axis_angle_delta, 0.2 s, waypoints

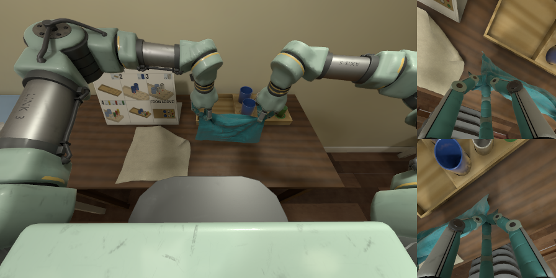R 486 -217 182, 17 -4 -98, -89 -44 -14, 2, tips 0 -9 147, 7 4 147, -8 5 146. L 502 14 182, 17 3 -98, 82 -56 13, 2, tips 0 7 147, 7 -5 147, -8 -6 146. Base. Head 0 55. Camera 98 -2 595, 56 0 -83, -1 -100 0

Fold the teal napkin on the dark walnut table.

right position: 4.1 0.2 0.5; rotation: -0.04 -0.98 0.18 11.7; gripper: 0.8; thumb: 0.0 1.6 -0.9; index: -2.2 -1.3 -1.6; middle: 1.9 -1.1 -1.4
left position: 3.3 0.1 0.5; rotation: -0.04 -0.98 0.18 11.4; gripper: 0.8; thumb: 0.0 -1.6 -0.9; index: -2.1 1.3 -1.5; middle: 1.8 1.1 -1.3
base: 0.0 0.0 0.0
